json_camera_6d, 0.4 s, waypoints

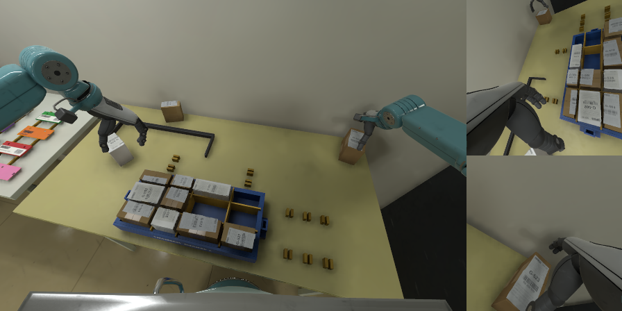R 473 -77 704, 1 60 80, 45 -72 53, 96, tips 15 -31 111, 21 124 112, 4 124 114. L -302 -32 525, -27 75 61, -73 25 -63, 74, tips 15 -2 125, 21 -91 125, 4 -91 125. Base. Head 1 52. Camera 611, 0 -62 -79
{"right": {"position": [0.473, -0.077, 0.704], "rotation": [-0.895, -0.350, 0.276, 0.446, -0.721, 0.531], "gripper": 0.096, "thumb": [0.015, -0.031, 0.111], "index": [0.021, 0.124, 0.112], "middle": [0.004, 0.124, 0.114]}, "left": {"position": [-0.302, -0.032, 0.525], "rotation": [0.626, 0.614, -0.480, -0.733, 0.254, -0.631], "gripper": 0.074, "thumb": [0.015, -0.002, 0.125], "index": [0.021, -0.091, 0.125], "middle": [0.004, -0.091, 0.125]}, "base": [0.000, 0.000, 0.000], "head": [0.017, 0.906]}

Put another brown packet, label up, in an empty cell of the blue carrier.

{"right": {"position": [0.473, -0.064, 0.719], "rotation": [-0.895, -0.354, 0.271, 0.446, -0.721, 0.531], "gripper": 0.096, "thumb": [0.015, -0.028, 0.114], "index": [0.021, 0.120, 0.115], "middle": [0.004, 0.121, 0.116]}, "left": {"position": [-0.302, -0.031, 0.525], "rotation": [0.626, 0.614, -0.480, -0.733, 0.254, -0.631], "gripper": 0.075, "thumb": [0.015, -0.002, 0.125], "index": [0.021, -0.091, 0.125], "middle": [0.004, -0.092, 0.125]}, "base": [0.000, 0.000, 0.000], "head": [0.015, 0.907]}
